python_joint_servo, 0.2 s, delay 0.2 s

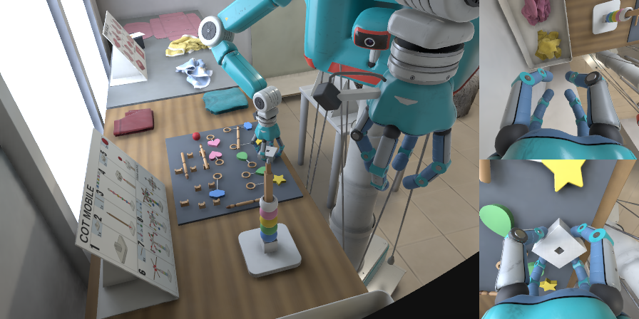R joints 29 56 -91 119 -149 64 154, 193 -271 26, 0 0 -100, -36 93 0, 49, tips 0 -31 123, 31 0 123, 0 32 124, -31 0 123. L joints 96 39 -70 43 -86 103 -65, 604 256 495, 0 0 -100, 0 -100 0, 30, tips 0 22 123, 22 0 123, 0 -22 123, -22 0 123. Torso joints 636. Base. Camera 946 348 771, -55 -56 -62, -68 73 -6
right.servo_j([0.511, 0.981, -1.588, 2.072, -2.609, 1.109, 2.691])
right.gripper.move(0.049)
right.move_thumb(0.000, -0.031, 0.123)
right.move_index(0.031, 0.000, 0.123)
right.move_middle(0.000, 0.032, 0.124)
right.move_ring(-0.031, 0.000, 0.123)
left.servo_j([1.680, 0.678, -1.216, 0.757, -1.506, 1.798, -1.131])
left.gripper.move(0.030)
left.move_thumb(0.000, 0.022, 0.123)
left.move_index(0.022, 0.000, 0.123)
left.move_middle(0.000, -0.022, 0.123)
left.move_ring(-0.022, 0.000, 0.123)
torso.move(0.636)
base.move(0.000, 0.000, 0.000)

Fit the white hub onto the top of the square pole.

right.servo_j([0.511, 0.982, -1.588, 2.071, -2.609, 1.108, 2.691])
right.gripper.move(0.031)
right.move_thumb(0.000, -0.019, 0.119)
right.move_index(0.015, 0.000, 0.117)
right.move_middle(0.000, 0.015, 0.118)
right.move_ring(-0.015, 0.000, 0.118)
